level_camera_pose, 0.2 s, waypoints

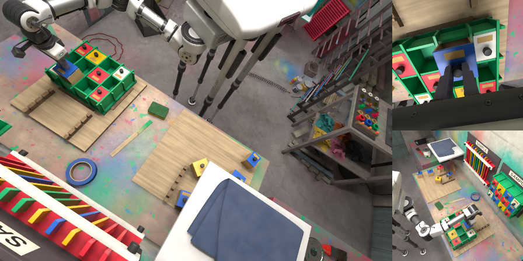R -396 688 513, 4 100 9, -86 -1 51, 17. Base. Camera 1753, 21 91 36, 97 -22 0
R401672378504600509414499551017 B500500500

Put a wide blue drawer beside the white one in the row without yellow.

R401674378505600509413500550000
